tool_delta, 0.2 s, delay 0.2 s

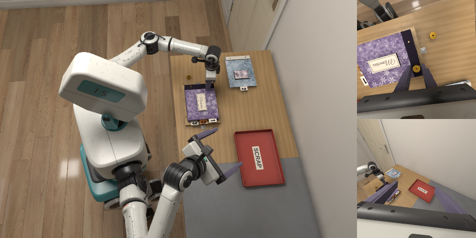R 169 920 323, 63 58 52, 56 13 -82, 128. L 172 1329 825, 0 100 0, 4 0 100, 35. Base. Camera 2193, 1 91 42, 100 -1 0

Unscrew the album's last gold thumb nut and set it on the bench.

L500500500500500500465 B500500500
